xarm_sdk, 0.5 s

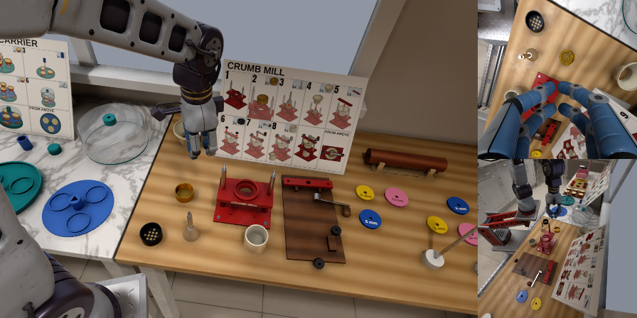R 584 -289 218, 0 -1 -100, 99 12 0, 2, tips 19 -10 147, 18 8 147, -18 8 147, -18 -9 147. Base. Camera 126 -239 708, 63 -20 -75, -23 -97 7
arm.set_servo_cartesian([584.3, -289.4, 218.1, 180.0, 0.6, 97.0])
arm.set_gripper_position(13)
arm.move_thumb(18.7, -9.8, 146.9)
arm.move_index(18.4, 8.1, 147.2)
arm.move_middle(-18.4, 8.4, 147.0)
arm.move_ring(-18.4, -9.1, 146.8)
base.move(0.0, 0.0, 0.0)

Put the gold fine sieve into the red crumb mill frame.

arm.set_servo_cartesian([598.5, -265.6, 144.7, 180.0, 0.4, 90.9])
arm.set_gripper_position(298)
arm.move_thumb(18.7, -31.5, 146.3)
arm.move_index(18.4, 31.7, 146.7)
arm.move_middle(-18.4, 31.5, 146.5)
arm.move_ring(-18.4, -31.4, 146.2)
base.move(-0.1, -0.2, 0.0)
